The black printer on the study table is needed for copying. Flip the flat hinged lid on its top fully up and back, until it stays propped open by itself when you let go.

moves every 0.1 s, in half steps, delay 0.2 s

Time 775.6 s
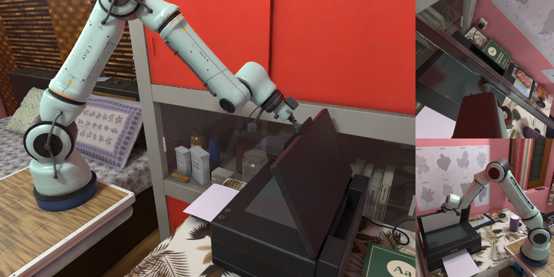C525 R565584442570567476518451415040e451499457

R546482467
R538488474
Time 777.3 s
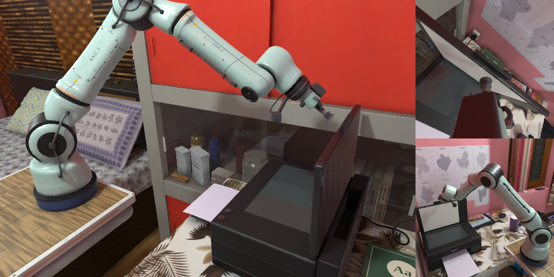C525 R572573438572566476517451415040e449500467

R436464537e437476540
R452472528e451484531
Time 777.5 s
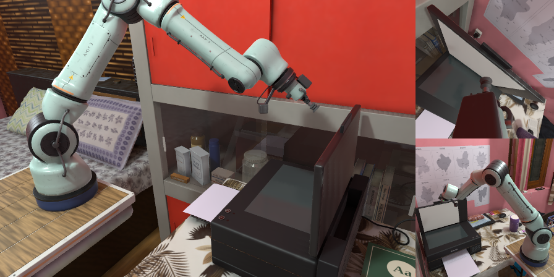C525 R564569443572566476517451415040e441496472

R467480517e468492524
R482490509e484498514
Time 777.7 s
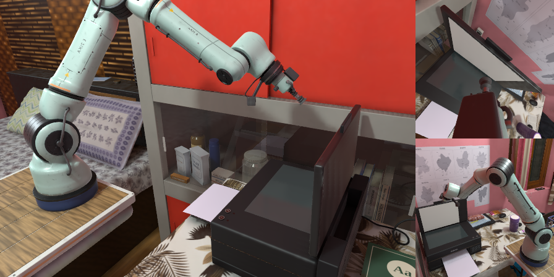C525 R558565447572566476517451415040e435494475

Re497500505
hold
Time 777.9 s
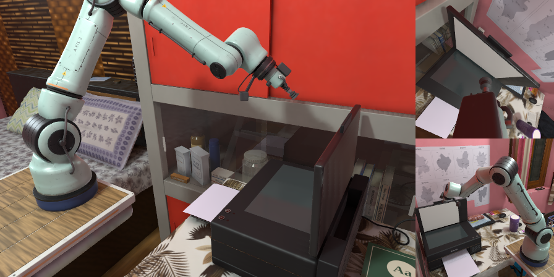C525 R555564449572566476517451415040e433494477

hold
hold
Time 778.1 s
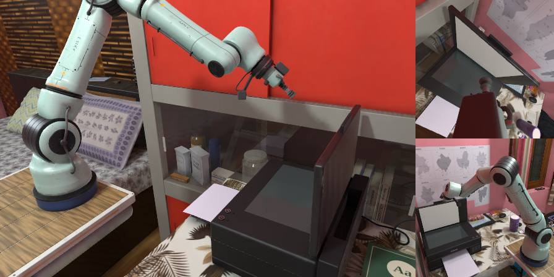C525 R555564449571566476517451415040e433494477

hold
hold
R497498496
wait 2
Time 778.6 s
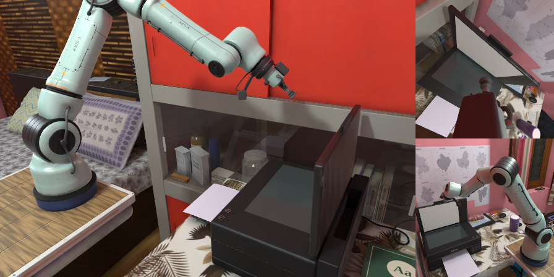C525 R555564449571566476517451415040e433494477

hold
hold
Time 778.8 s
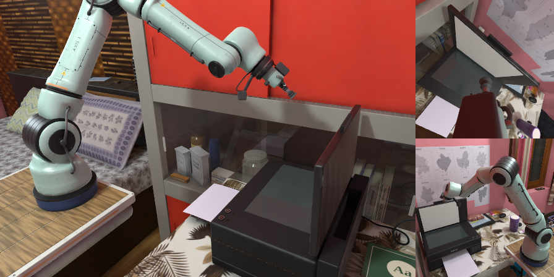C525 R555564449571566476517451415040e433494477

hold
hold
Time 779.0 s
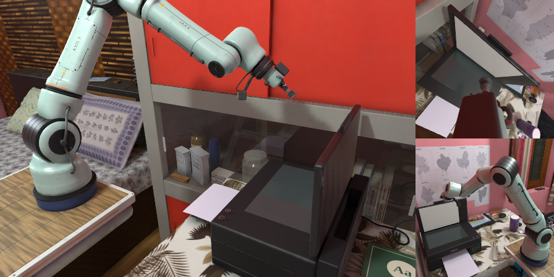C525 R555564449571566476517451415040e433494477

hold
hold
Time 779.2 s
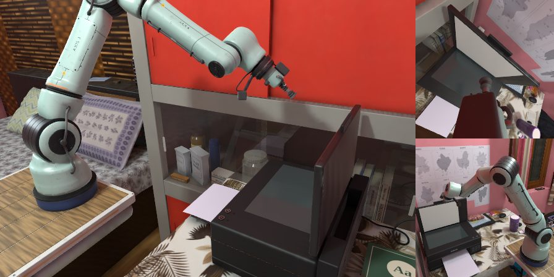C525 R555564449571566476517451415040e433494477

hold
hold
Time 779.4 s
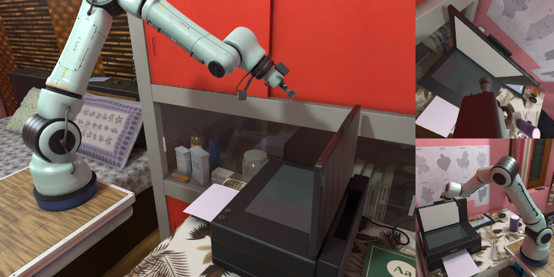C525 R555564449571566476517451415040e433494477

done
